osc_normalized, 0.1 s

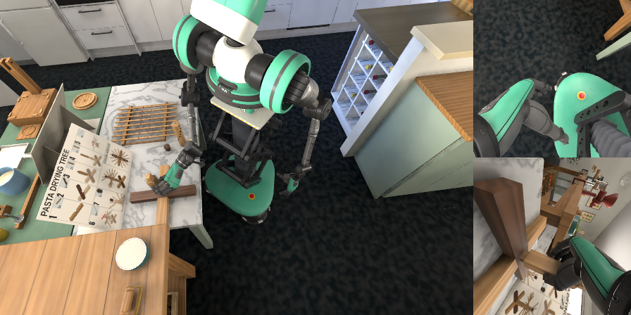R 491 -78 863, 64 -65 -42, 70 72 -4, 30, tips 15 24 124, 22 69 126, 4 69 125, -13 68 122, -27 67 109. L -1 282 519, -5 -69 -72, -48 -62 62, 96, tips 15 12 123, 21 -106 124, 4 -106 125, -13 -107 122, -28 -104 102. Base. Camera 577 451 1718, -40 -35 -85, -62 78 -3

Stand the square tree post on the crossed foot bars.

[-0.002, 0.003, -0.014, 0.000, 0.000, 0.000, 0.69, 0.000, 0.000, 0.000, 0.000, 0.000, 0.000, 0.000, 0.000, 0.000, 0.000, 0.000, 0.000, 0.000, 0.000, 0.000, 0.000, 0.000, 0.000, 0.000, 0.000, 0.000, -1.00, 0.000, 0.000, 0.000, 0.000, 0.000, 0.000, 0.000, 0.000, 0.000, 0.000, 0.000, 0.000, 0.000, 0.000, 0.000, 0.000, 0.000, 0.000]
